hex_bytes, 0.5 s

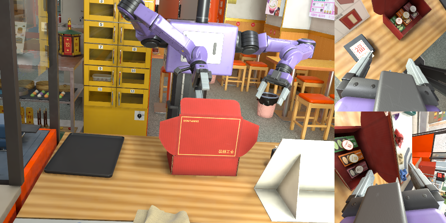R 165 358 1276, 10 59 -80, 5 -80 -59, 94. L 464 385 1402, -40 85 -34, -67 -2 74, 94. Base. Camera 650, 3 32 95, 100 -8 0

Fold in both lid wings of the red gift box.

5648E17F4CA1AF3990000ADD57789D5D1868B89000800800800
